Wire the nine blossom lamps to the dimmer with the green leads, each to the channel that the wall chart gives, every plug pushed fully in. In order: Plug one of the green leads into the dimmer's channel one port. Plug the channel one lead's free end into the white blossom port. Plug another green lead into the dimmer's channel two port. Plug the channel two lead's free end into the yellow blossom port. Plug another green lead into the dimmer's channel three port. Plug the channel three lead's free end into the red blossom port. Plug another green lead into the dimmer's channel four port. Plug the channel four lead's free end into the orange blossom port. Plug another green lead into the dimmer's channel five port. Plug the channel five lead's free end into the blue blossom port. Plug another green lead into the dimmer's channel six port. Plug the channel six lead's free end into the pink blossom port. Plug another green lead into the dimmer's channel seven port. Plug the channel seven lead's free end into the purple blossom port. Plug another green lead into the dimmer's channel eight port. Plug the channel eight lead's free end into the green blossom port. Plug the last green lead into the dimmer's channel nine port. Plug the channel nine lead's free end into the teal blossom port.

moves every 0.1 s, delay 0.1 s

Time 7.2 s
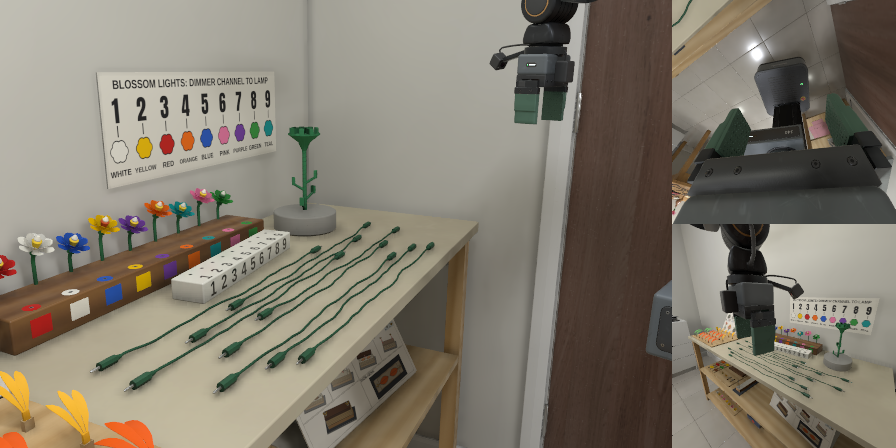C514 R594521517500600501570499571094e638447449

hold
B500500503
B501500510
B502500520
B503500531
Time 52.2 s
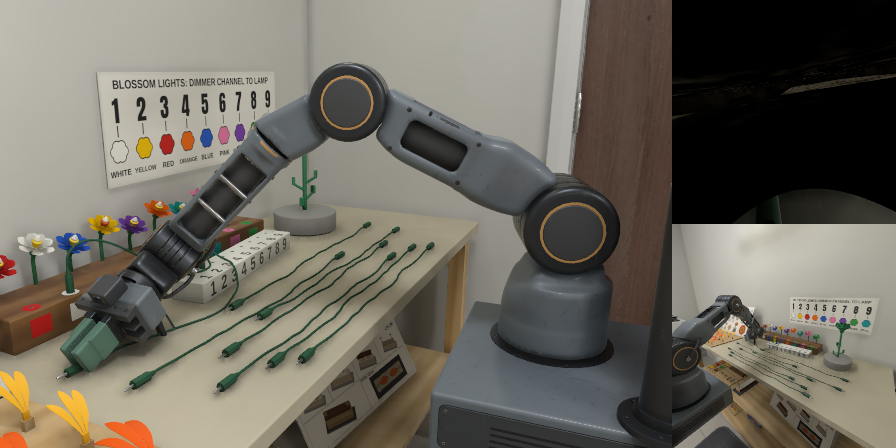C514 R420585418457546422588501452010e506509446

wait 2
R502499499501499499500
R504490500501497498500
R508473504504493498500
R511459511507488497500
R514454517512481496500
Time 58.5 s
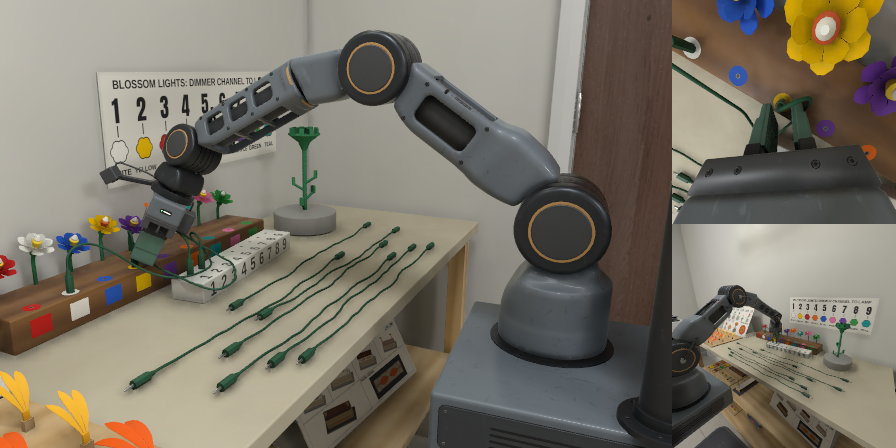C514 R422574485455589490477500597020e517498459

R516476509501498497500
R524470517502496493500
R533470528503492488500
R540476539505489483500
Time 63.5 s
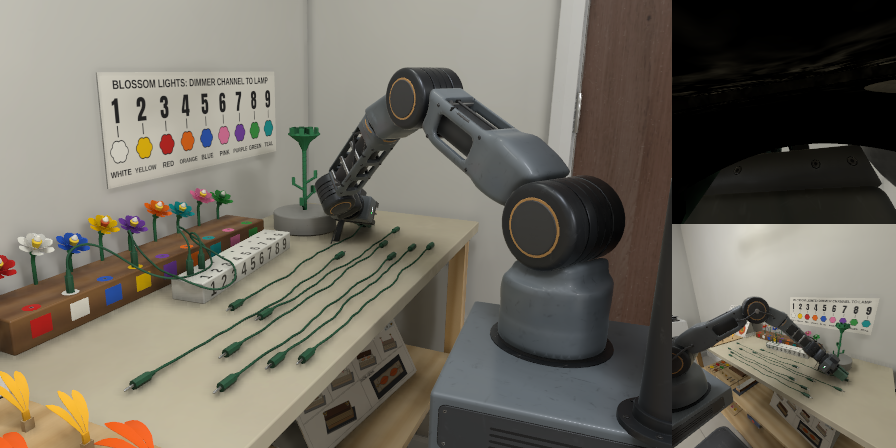C514 R521582590539547579411500545011e537508492

R470486458492509505500
R465489452489511506500
R463491450488513507500
R463492450487515509500
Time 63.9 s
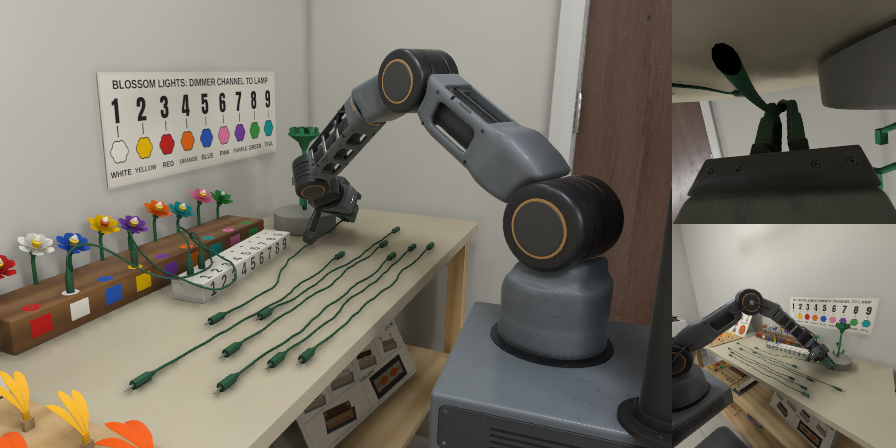C514 R508576572545559567417499556011e531502483

R463493449486516511500
R464492450487516512500
R465492451487517513500
R466492451487518514500
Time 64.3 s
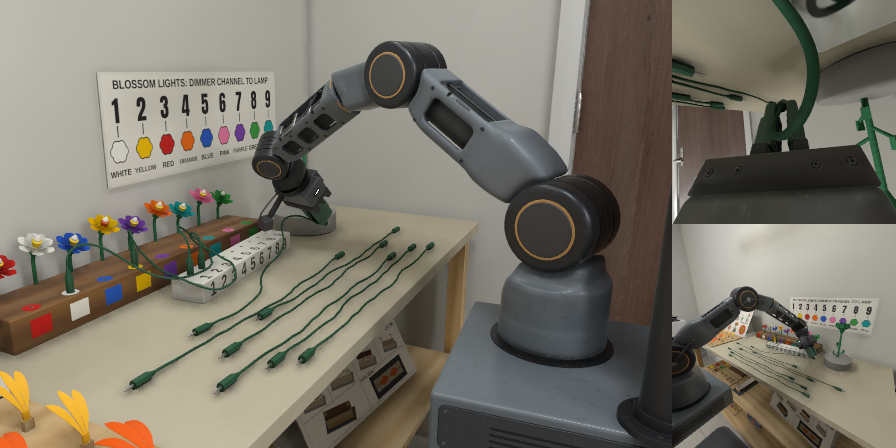C514 R493573551546577544432499574011e526500477

R467493452488519516500
R468493453489519517500
R469492453489520519500
R470492453490521521500
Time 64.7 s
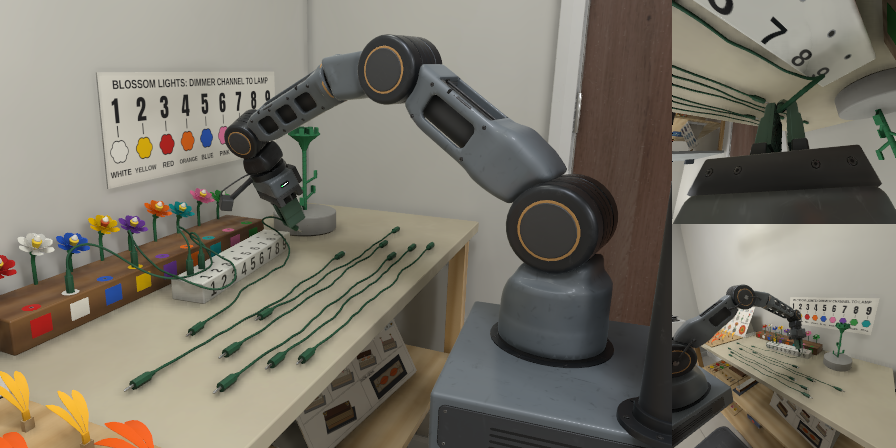C514 R479570531535592518455499589011e525497472

R473493455492523523500
R475494457493524524500
R477495460495525526500
R479496463498525527500
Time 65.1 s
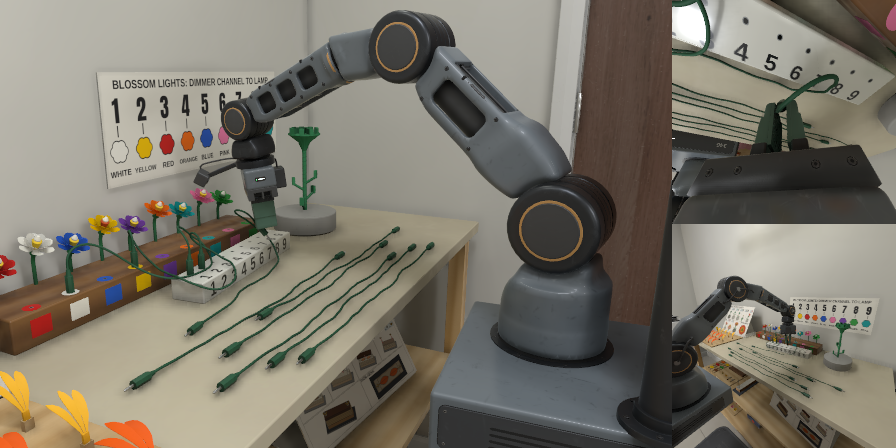C514 R468568512504600501487499599011e531488464

R480499468501526528500
R479502472503526527500
R477506482504522522500
R475509490504517518500
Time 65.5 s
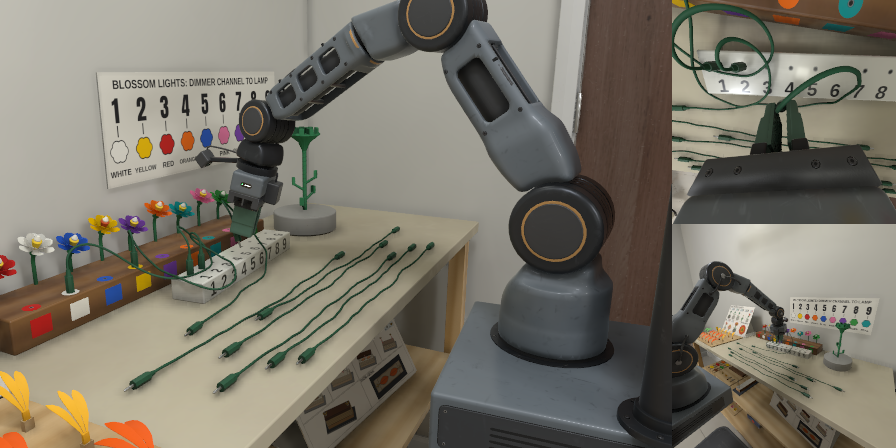C514 R459568499467594509524499597011e538480456

R479509497502509511500
R486506501501504504500
R492503502501501501500
R497502501
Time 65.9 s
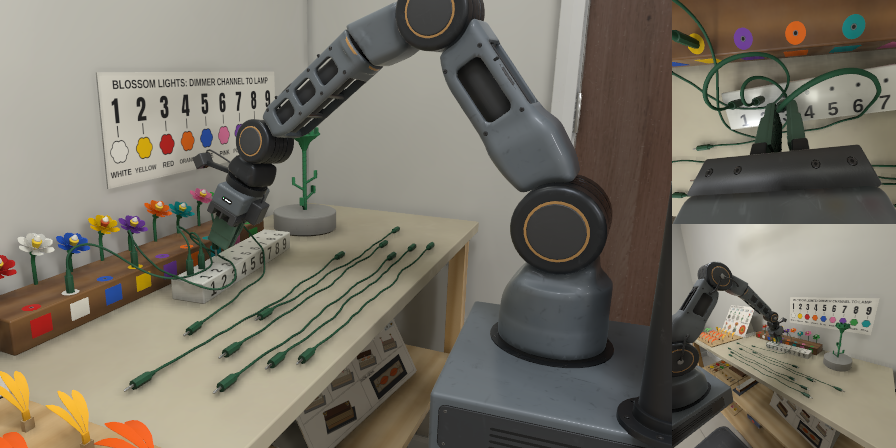C514 R451571498457589517536500593011e535482456

hold
hold
hold
hold
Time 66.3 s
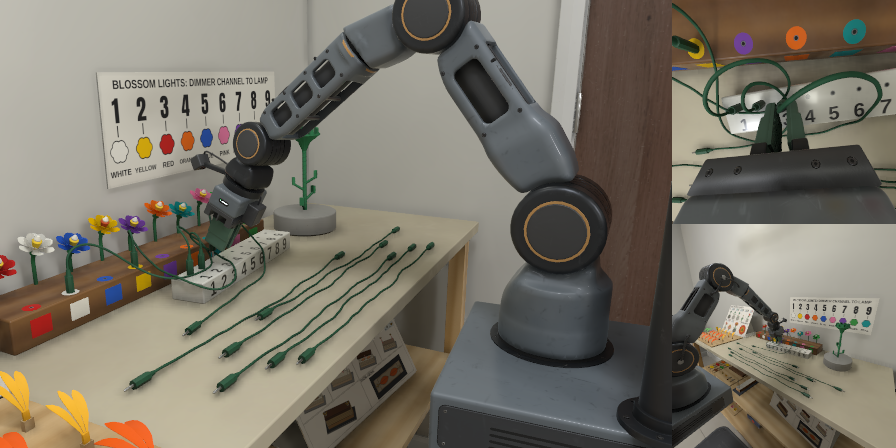C514 R451572498457589517536500593011e534482456

hold
hold
hold
R500503500
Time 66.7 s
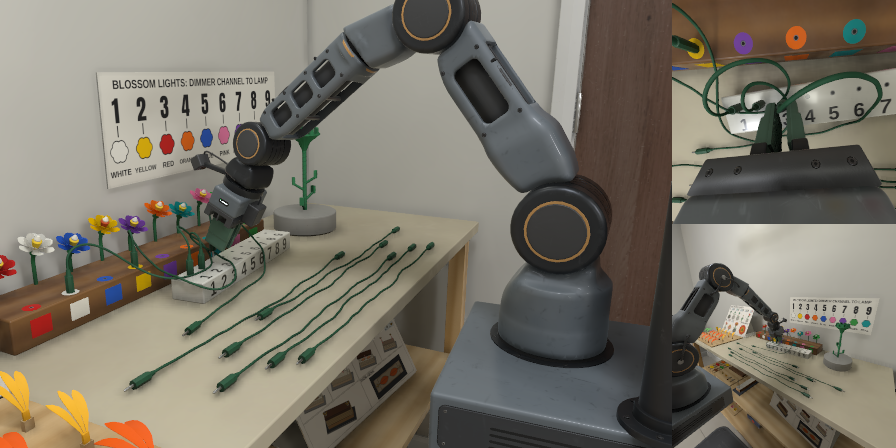C514 R451572498457589517536500593011e534482456

R499506499
R493505500
R488503501
R485502502
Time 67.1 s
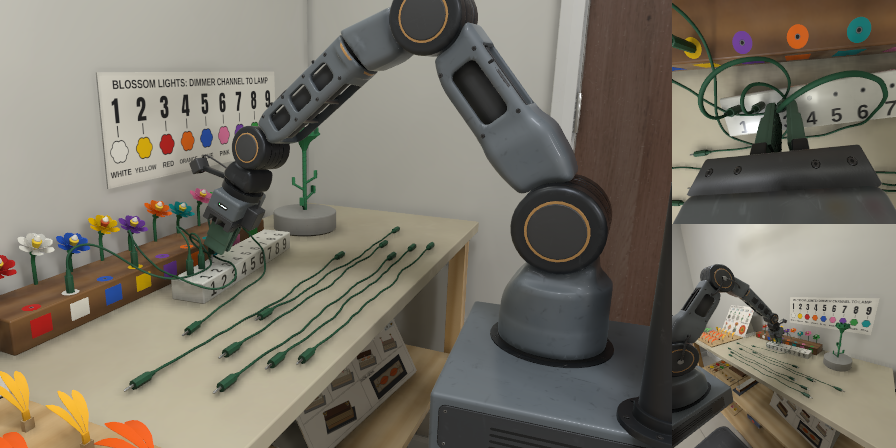C514 R449573498457589517536500593011e532484457

R485501503
R488500502
R493499501
R500499500
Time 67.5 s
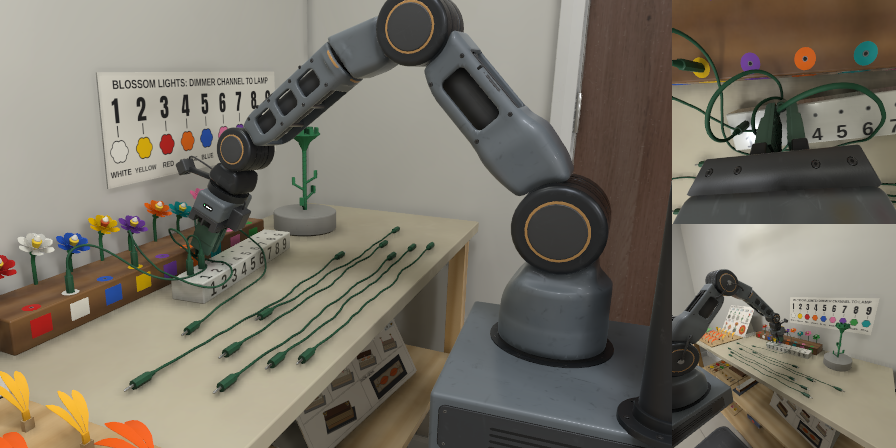C514 R443574499457589517536500593011e529486458

R507500499
R514500498
R516499498
R513499499
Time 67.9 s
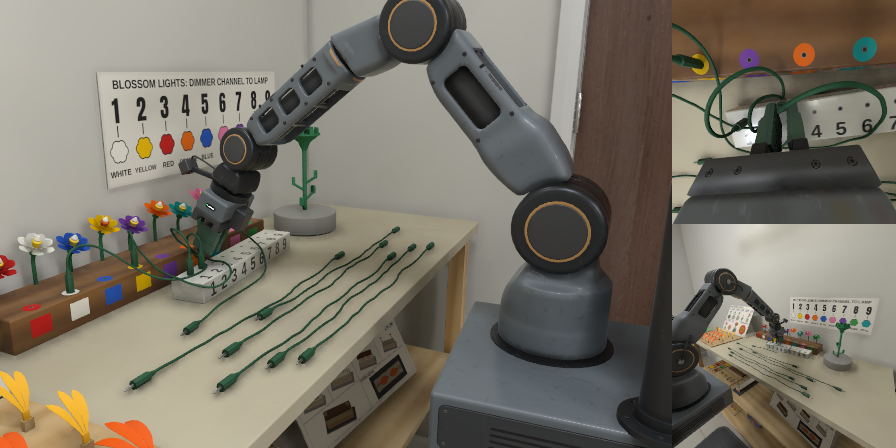C514 R447574499457588517536500593011e532484457

R509500499
R505500499
R502500500
hold
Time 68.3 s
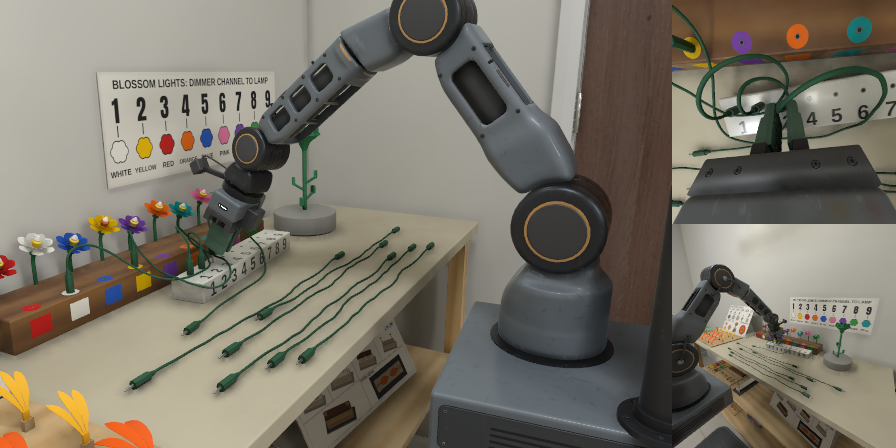C514 R451573498457589517536500593011e534483456

hold
hold
hold
hold
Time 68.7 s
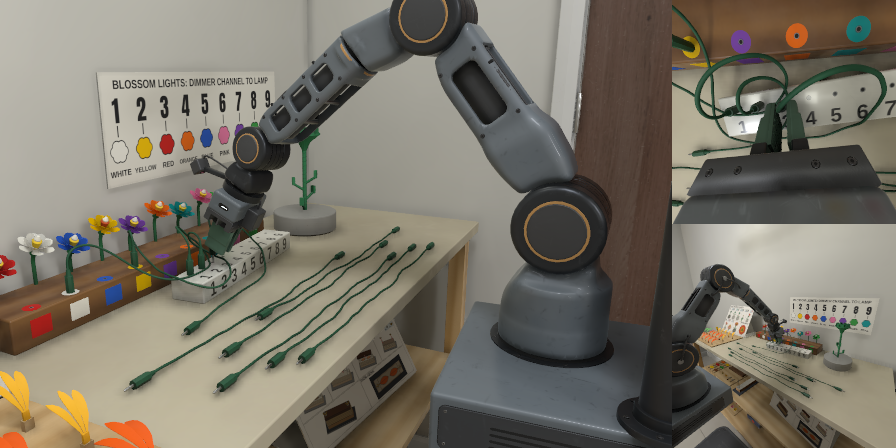C514 R451573498457589517536500593011e534483456

hold
R500500500500500501500
R501500500
R501501500500500501500
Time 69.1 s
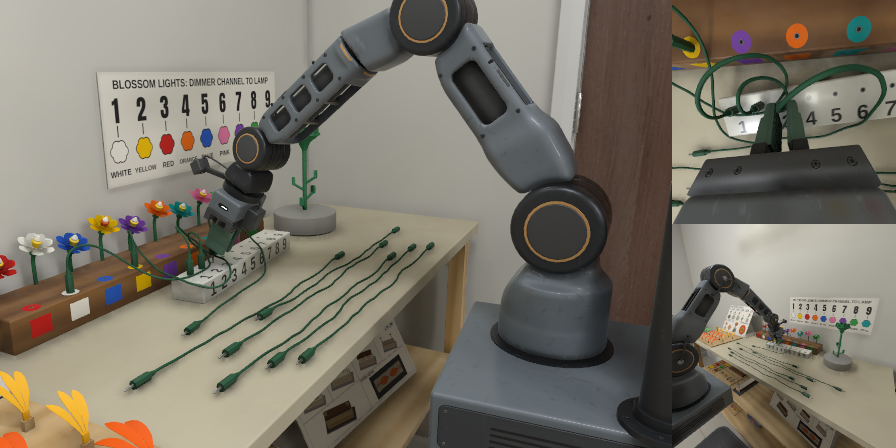C514 R451574498456588517536500593011e534482456

R500502500501500501500
R500503500
R500505500500500500500
R500507500
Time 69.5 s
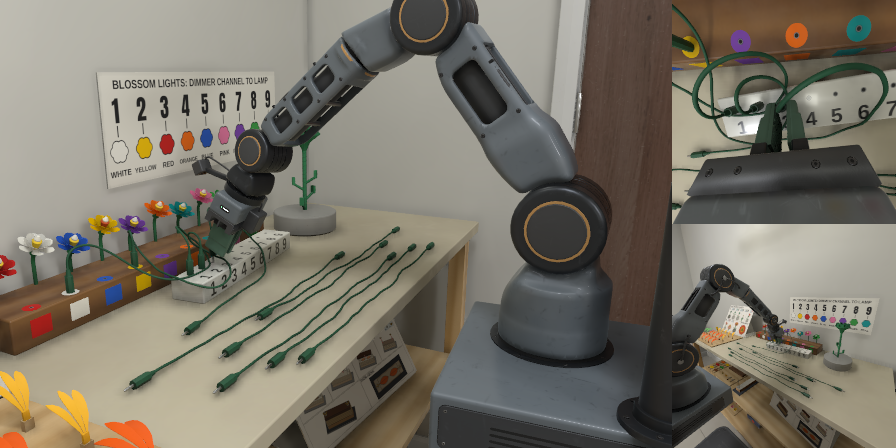C514 R451574498455587518536500593011e534483456

R501508500
R501508500
R501507500
R501508500
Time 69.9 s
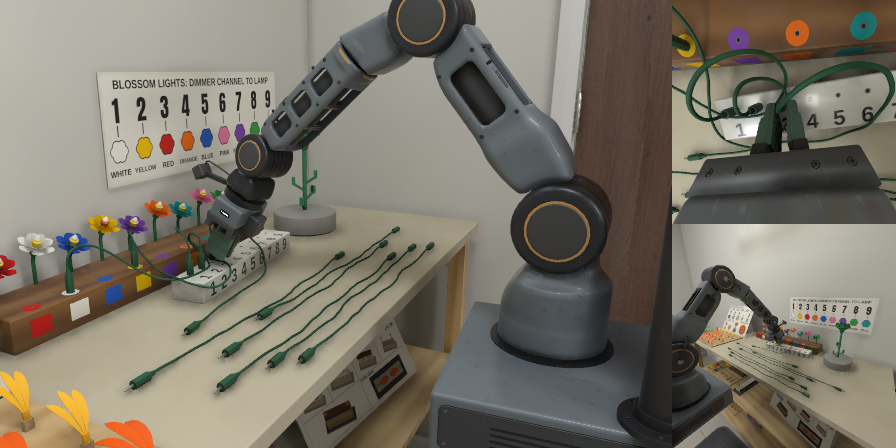C514 R450576498454587518536500593011e533483457

R501510500
R501509500
R501507500
R500500500499500499500
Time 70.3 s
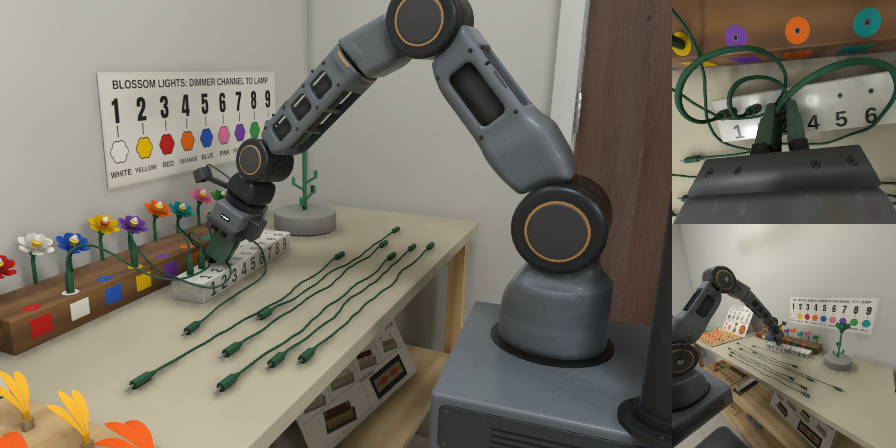C514 R450577498454587518536500593011e532484457

hold
hold
hold
hold
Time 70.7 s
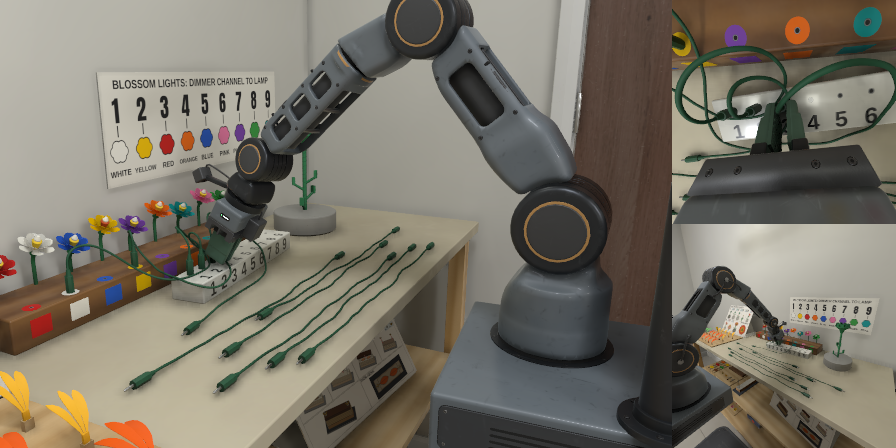C514 R450577498454587517536500593011e532484457

hold
R501501500500500499500
R500500500500500499514
R500500500500500499509
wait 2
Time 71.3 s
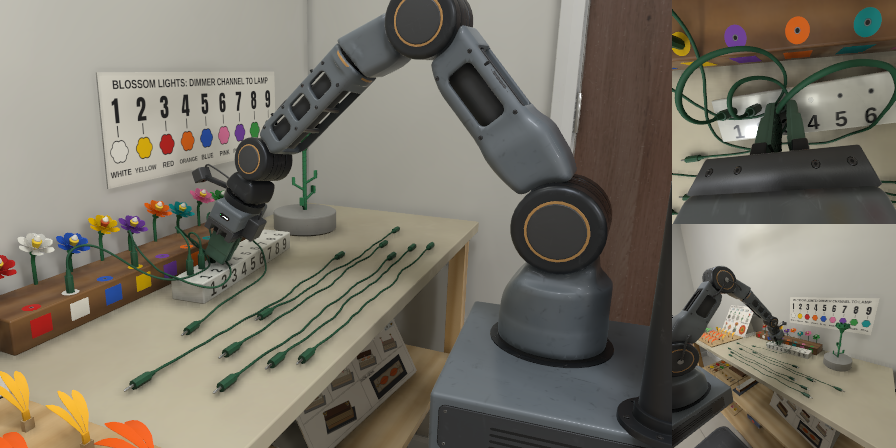C514 R450577498455588518536500593011e532484457

hold
R500500501
hold
hold
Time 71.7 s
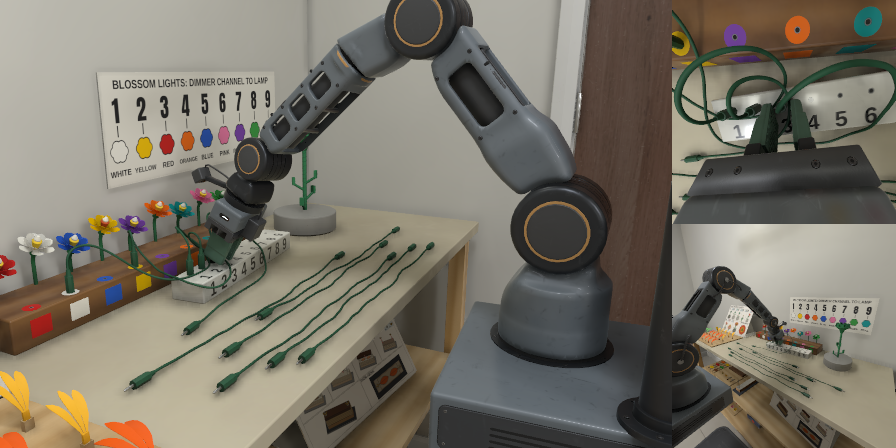C514 R450577499455588517536500593020e532484457

hold
R503494498
R505486497500501500500
R508471495499503498500
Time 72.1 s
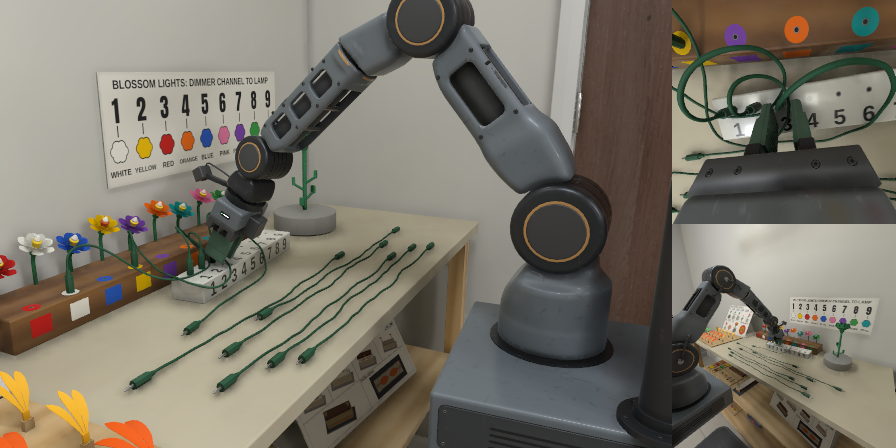C514 R452575498455588518537500593020e534482456

R509459492498505495500
R508447488496509491500
R505441485493514487500
R502444481489519483500
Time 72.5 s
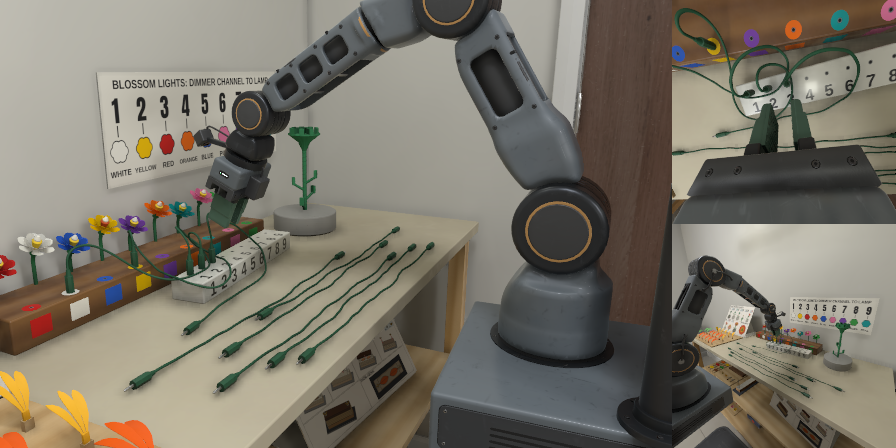C514 R455554493469593517549500587020e541477450

R501452478486523480500
R500466476483526480500
R499477474481527481500
R498487475478527482500
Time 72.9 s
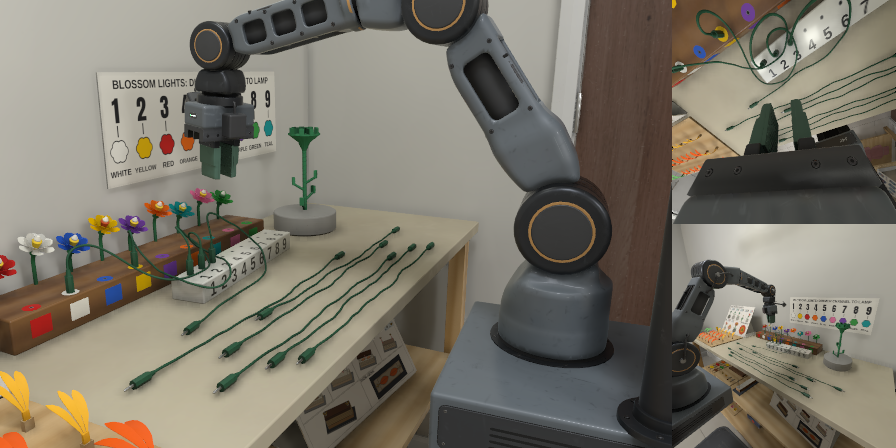C514 R455538483499600500577501563020e533481451

R498494475476528484500
R498503476474528487500
R498509477473527490500
R497516478473527492500
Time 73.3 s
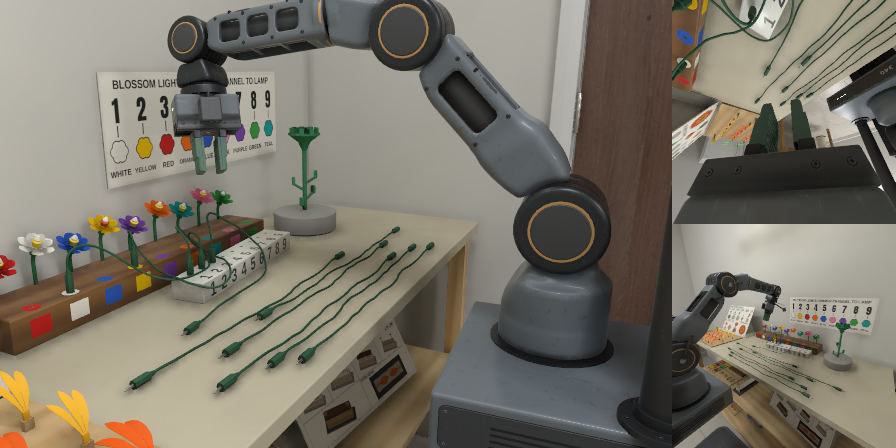C514 R454538473510592462596501527020e526489457

R497524480473527495500
R498534482473526498500
R499543485475525501500
R499551487479522502500
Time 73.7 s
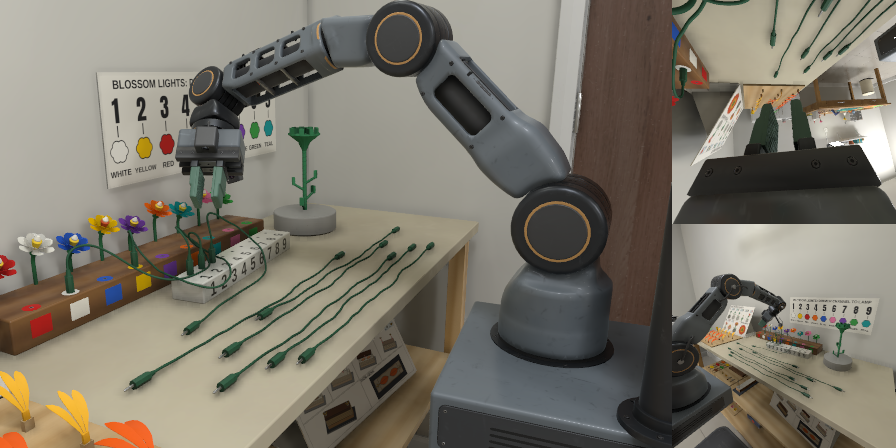C514 R453551465492570429599500490020e527489461

R500555490483518503500
R500552494488513503500
R501543496492509502500
R501530497495506501500
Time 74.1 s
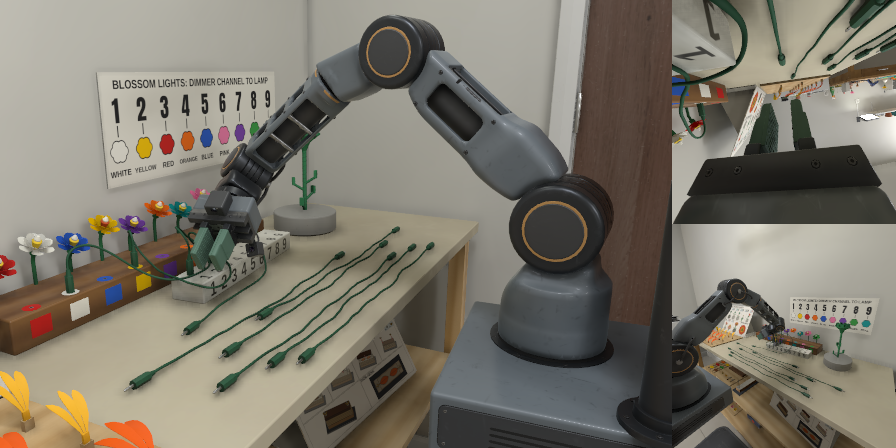C514 R453573461475555420595500470020e523495466

R500518499
R500509500
R500504500
hold
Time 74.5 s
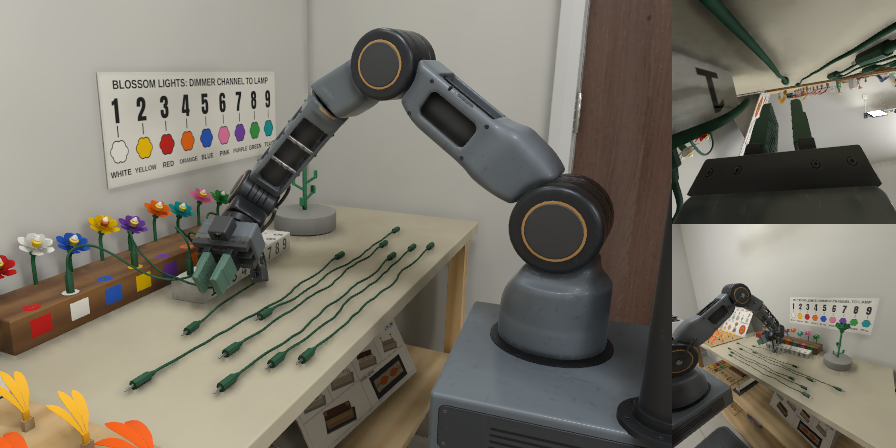C514 R453578461473553420595500468020e522497467

hold
hold
R499500494
R497502486
R494505477
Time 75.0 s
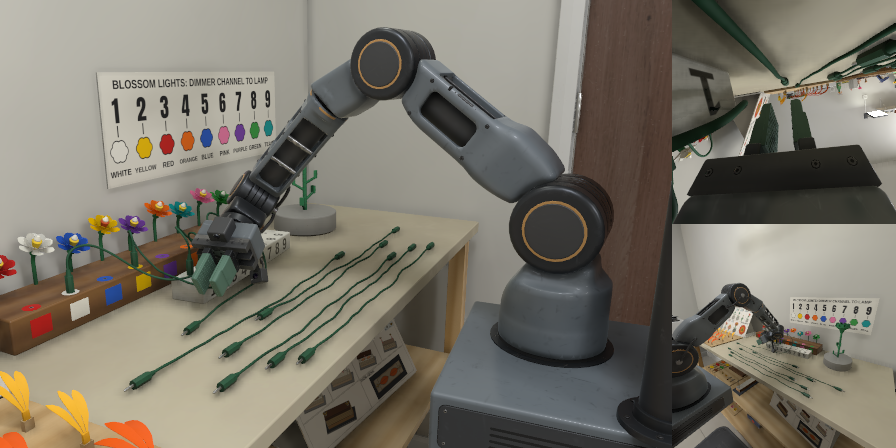C514 R453578458473553420595500468020e521497466

R492509472500501500500
R494513476
R497516484
R498514493
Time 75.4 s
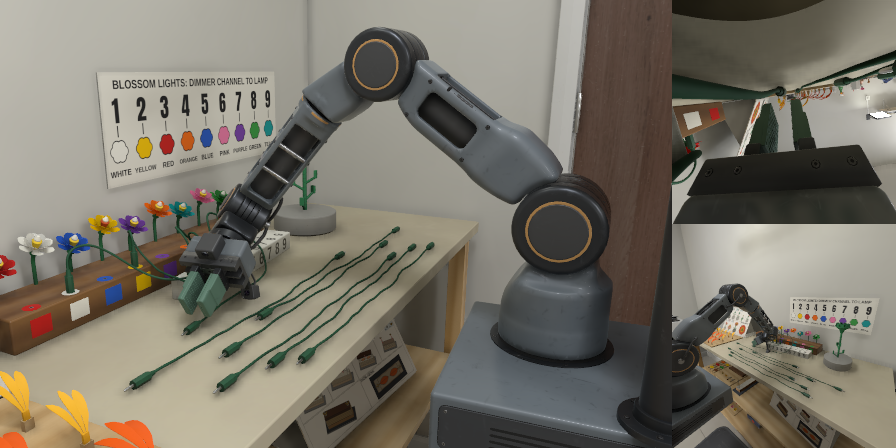C514 R450583449472553420594500467020e518498462

R499510498
hold
R500501500
hold
R500501500500500500481
hold
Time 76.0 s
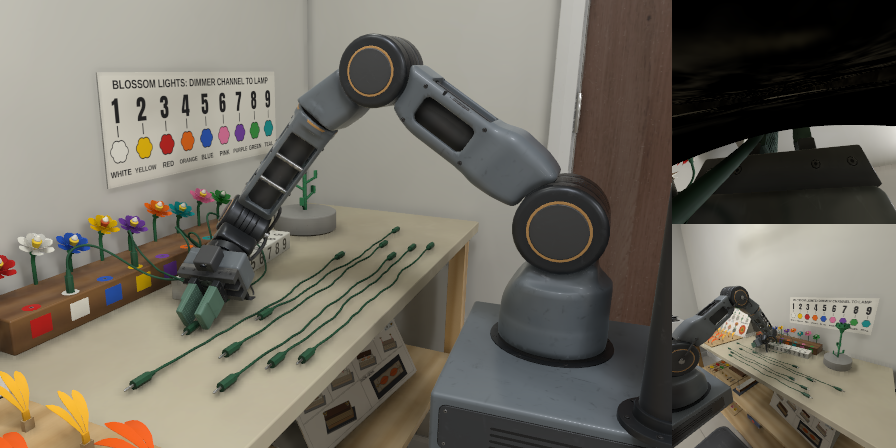C514 R450586448472553420594500467020e517500462

hold
hold
hold
hold
hold
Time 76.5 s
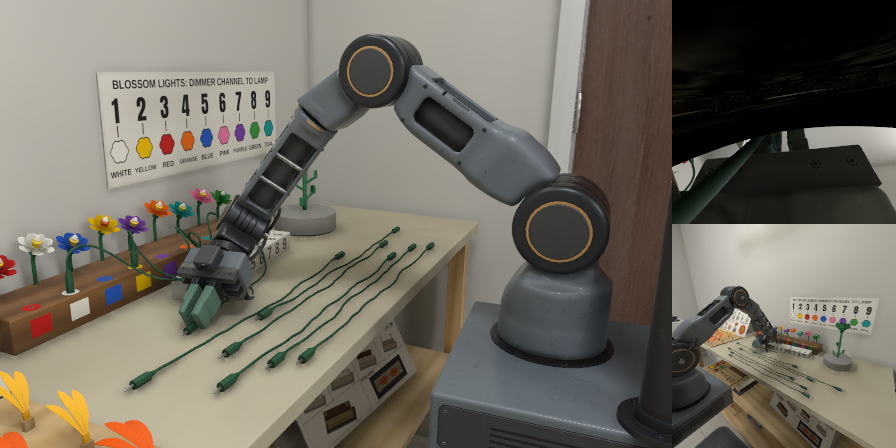C514 R450586448472553420594500467010e517500462

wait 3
R501495499
R501485499501499499500
R502469499504497499500
R503456499506494498500
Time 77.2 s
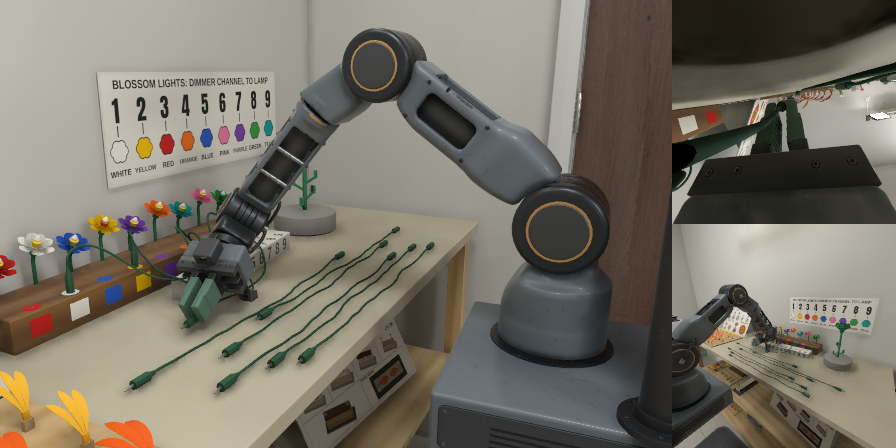C514 R450579448474555421595500468010e520495460

R503444498510489497500
R499439497515485497500
R493441496520481497500
R487450495523478498500
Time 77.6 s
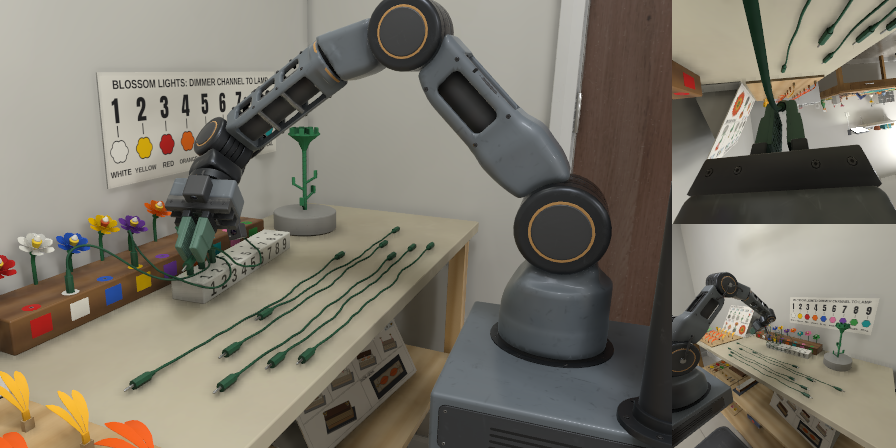C514 R450555447491572431599501488010e526487453

R479462494525476500500
R475473493526476502500
R471483493527475504500
R470490492527475507500
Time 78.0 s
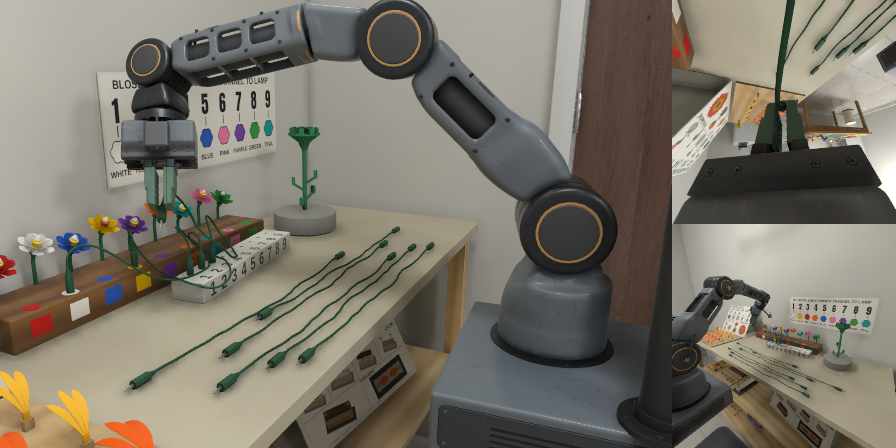C514 R440541444509593464597500524010e518492446

R468496492527474511500
R466500492526474513500
R464506493524474515500
R462511494522474517500
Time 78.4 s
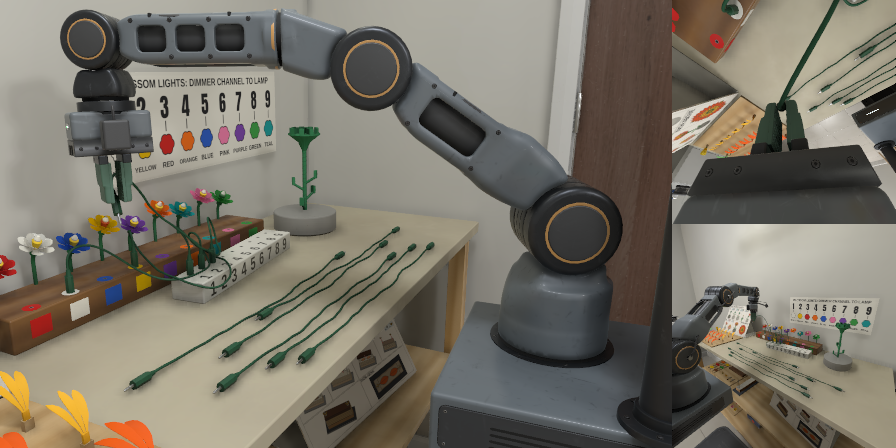C514 R426541441498600503581500559010e510500437

R461515496520475519500
R459521497518476520500
R458531499514479519500
R461539499510482517500
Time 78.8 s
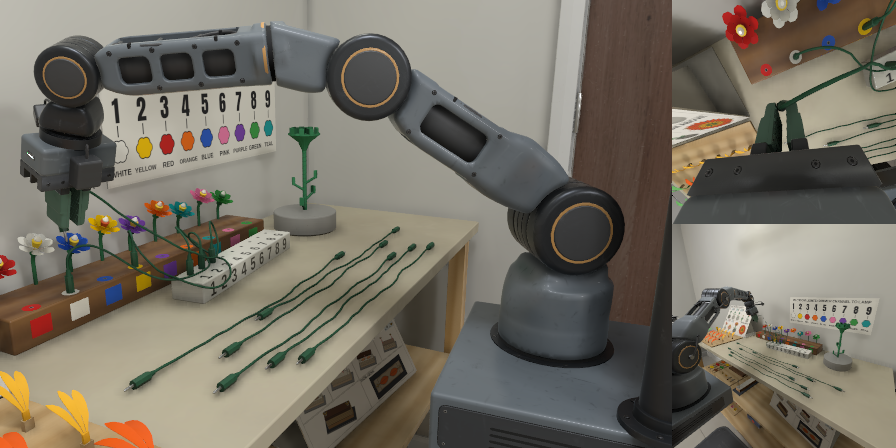C514 R409549440467592523557500582010e509502432

R471543500507487512500
R483540501504493507500
R492531501501497503500
R497520501
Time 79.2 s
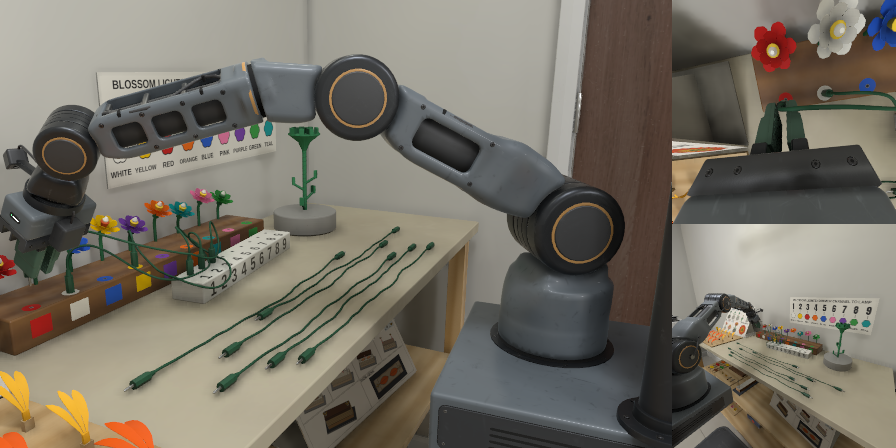C514 R399565440454585524546500589010e506508431

R500510501
hold
R501502501500499500500
hold
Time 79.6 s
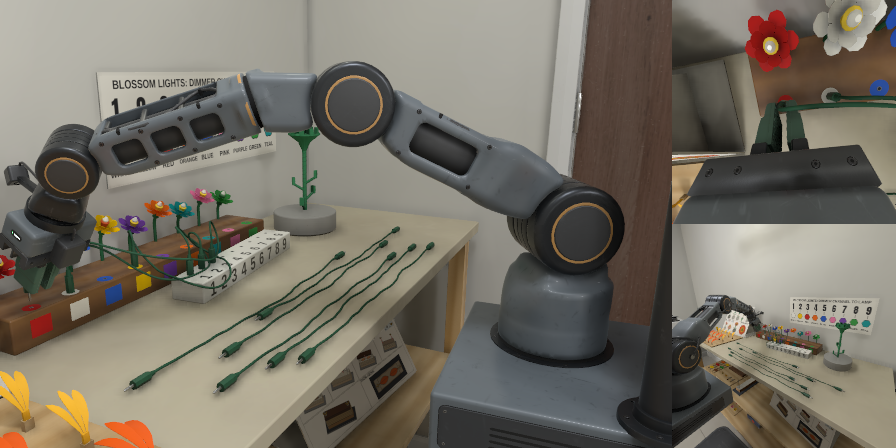C514 R399567440453585524545500589010e505508431

R500500500
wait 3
R500501500
R500503500
R500505500
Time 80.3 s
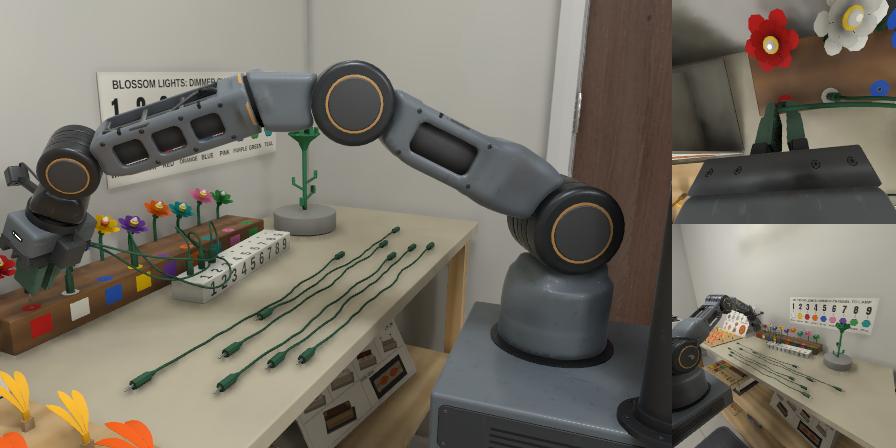C514 R399568440453585524545500589010e505509431

R500506500
R500505500
R500505500
R500505500
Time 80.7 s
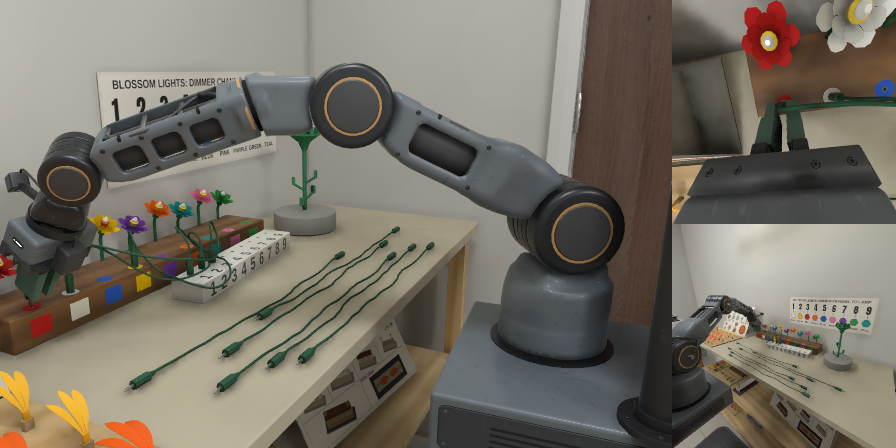C514 R399570440453585524545500589010e505509431

R500506500
R500507500
R500507500
R500507500
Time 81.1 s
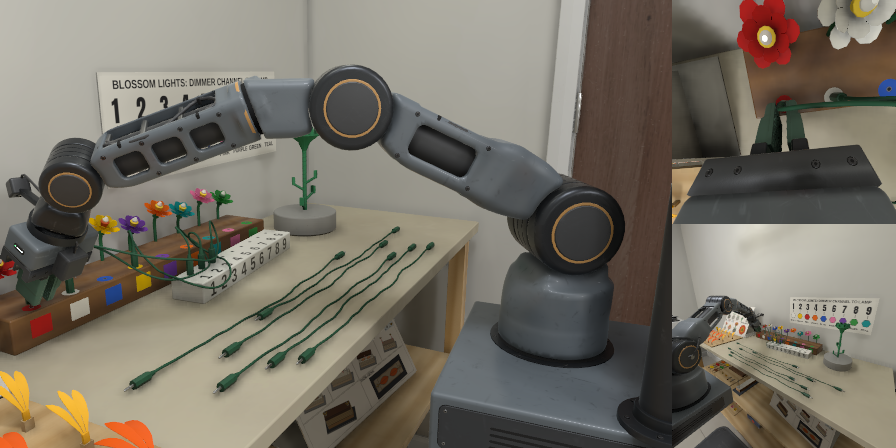C514 R399571440453585524545500589010e505510431

R500508500
R500509500
R500509500
R500509500
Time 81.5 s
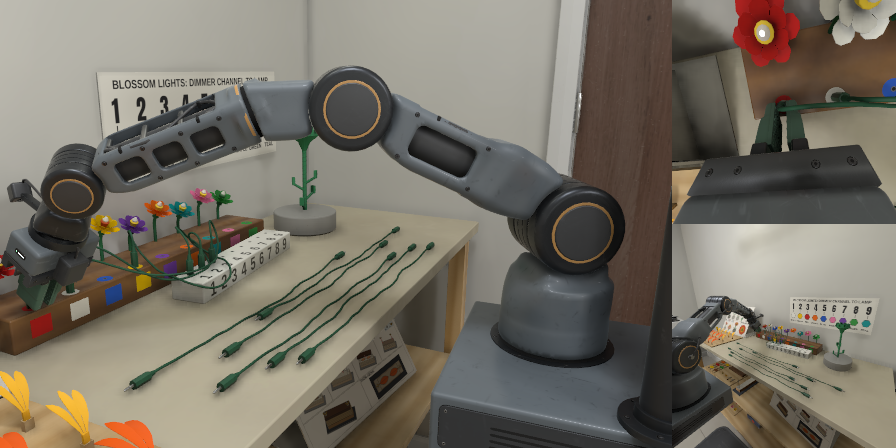C514 R399573440452585524545500589010e504510431

hold
hold
R500505500
R500501501499500498514
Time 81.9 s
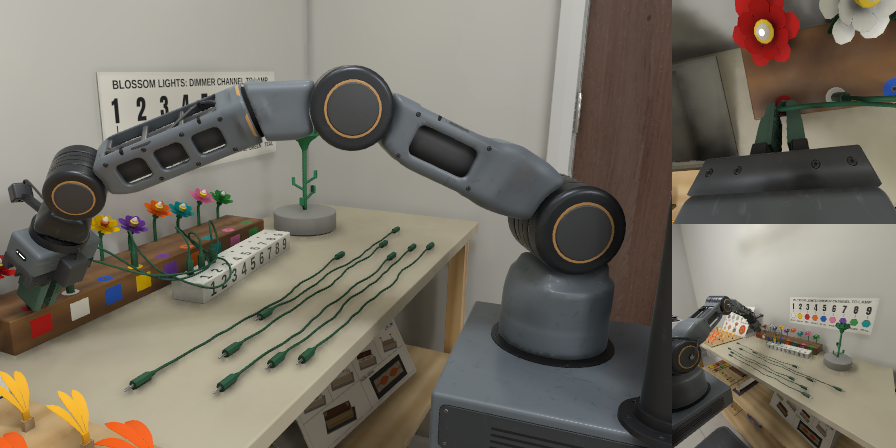C514 R399573440452584524545500589010e505510431

R501501501499500499509
hold
hold
R499499500
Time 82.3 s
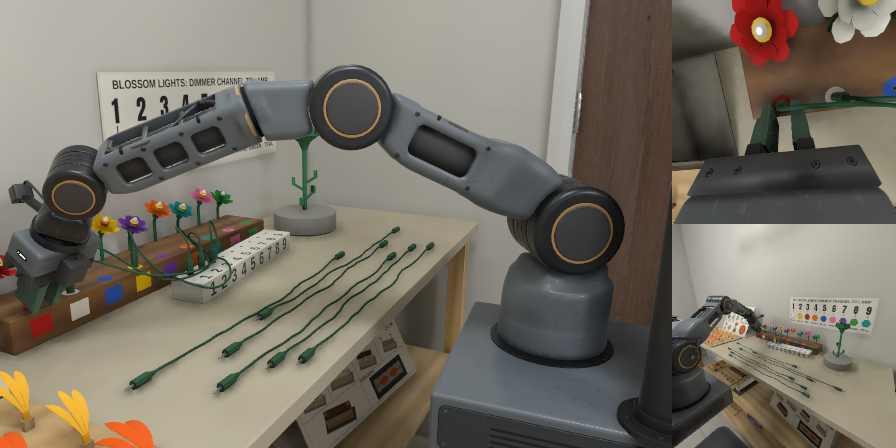C514 R400573440453585524545500589019e505510431

hold
hold
hold
R503494499
R506487498500500499500
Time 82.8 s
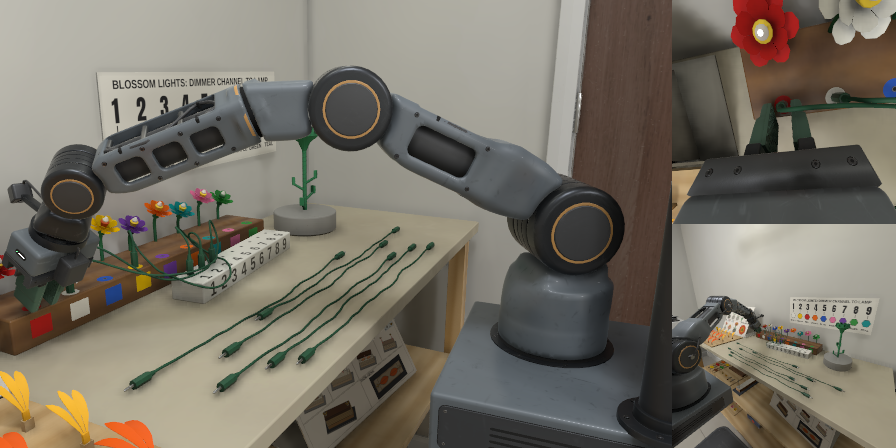C514 R399573440453585523545500589019e505509431

R511474499499499498500
R515463502499497497500
R520451507498494494500
R524447512496491491500
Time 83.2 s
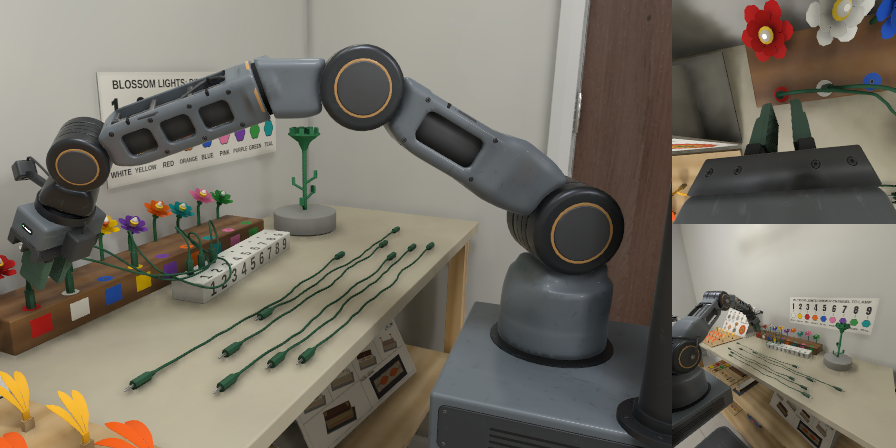C514 R405560440455587521542500591019e511499433

R529449519495488488500
R534454526495485485500
R538466532495482483500
R541478536496481481500
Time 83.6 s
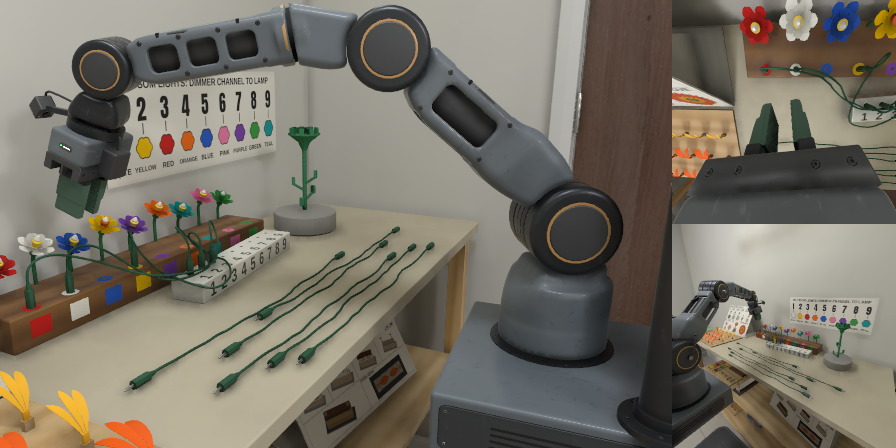C514 R418540449469595508524500597019e518491440

R543490538498481479500
R544501538499480479500
R543509538500480479500
R543514539502481479500
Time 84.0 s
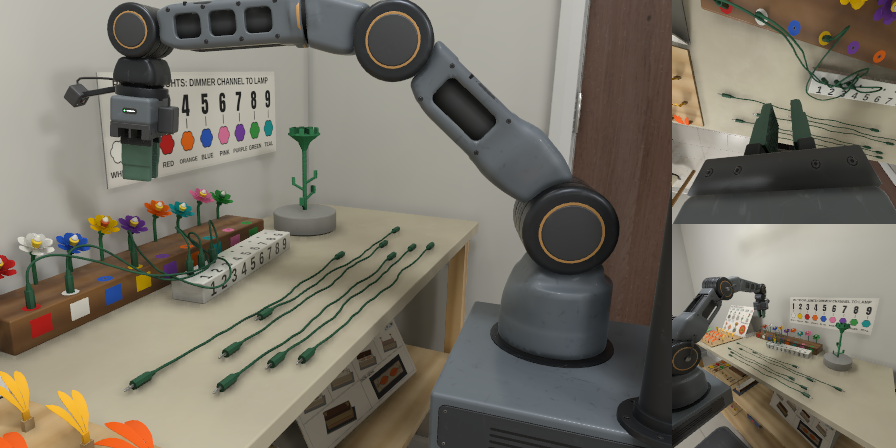C514 R437537465497600500495500600019e520490447

R541518537503481480500
R541521537505481480500
R540523536506482481500
R539525536507482482500
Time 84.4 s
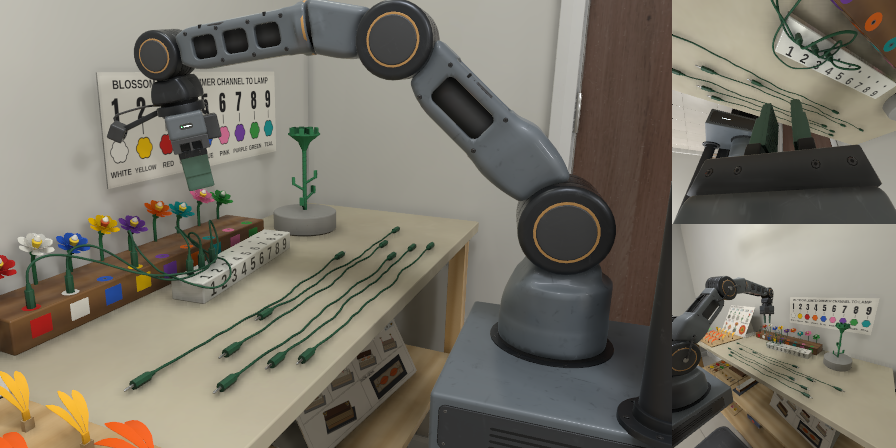C514 R454544481525597508468500595019e522490451

R538526536509482483500
R538526535510482483500
R538527534511482483500
R537527533512481484500
